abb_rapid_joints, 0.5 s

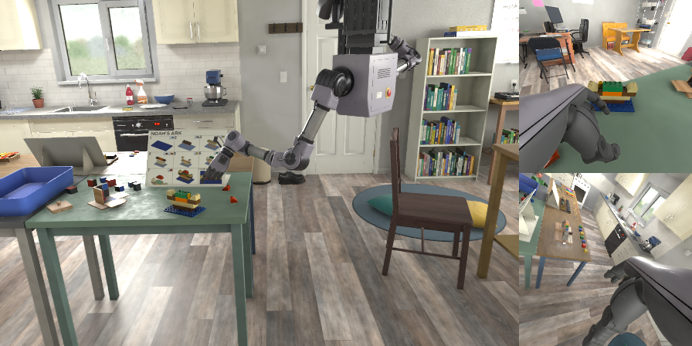R joints 53 99 123 -74 98 -147, 278 -354 565, 0 0 -100, 100 0 0, 96, tips 15 -12 123, 26 105 124, 5 106 125, -16 106 122, -40 102 103. L joints 12 18 87 -25 -89 130, 498 531 103, 53 22 -82, 50 -86 9, 35, tips 14 -12 124, 23 -80 126, 5 -44 74, -11 -40 66, -27 -37 59. Torso joints 737. Base. Camera -793 1610 668, 63 -71 -31, -75 -66 -3
T_ROB_R: MoveAbsJ [52.7,98.8,123.2,-74.2,98.4,-146.9], vmax, fine, tool0;
T_ROB_R: g_MoveTo 96.0;
T_ROB_R: Set_thumb [15.0,-12.1,123.1];
T_ROB_R: Set_index [25.9,105.4,124.4];
T_ROB_R: Set_middle [5.0,106.3,125.3];
T_ROB_R: Set_ring [-16.1,106.2,121.7];
T_ROB_R: Set_little [-39.7,102.0,103.2];
T_ROB_L: MoveAbsJ [11.7,18.3,86.5,-25.4,-88.6,129.7], vmax, fine, tool0;
T_ROB_L: g_MoveTo 34.5;
T_ROB_L: Set_thumb [14.3,-12.4,123.9];
T_ROB_L: Set_index [23.5,-80.0,125.5];
T_ROB_L: Set_middle [5.0,-43.8,73.7];
T_ROB_L: Set_ring [-11.3,-40.1,65.8];
T_ROB_L: Set_little [-27.0,-37.5,59.5];
Set_torso [736.9];
Set_base [0.0,0.0,0.0];

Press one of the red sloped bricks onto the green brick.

T_ROB_R: MoveAbsJ [52.7,98.7,123.3,-74.2,98.5,-146.7], vmax, fine, tool0;
T_ROB_L: MoveAbsJ [10.4,0.7,81.3,-46.9,-81.9,141.3], vmax, fine, tool0;
T_ROB_L: Set_thumb [14.3,-13.1,123.9];
T_ROB_L: Set_index [23.3,-79.9,125.6];
T_ROB_L: Set_middle [5.0,-43.8,73.6];
T_ROB_L: Set_ring [-11.6,-40.7,65.3];
T_ROB_L: Set_little [-27.3,-37.4,59.6];
Set_base [0.1,0.2,0.0];
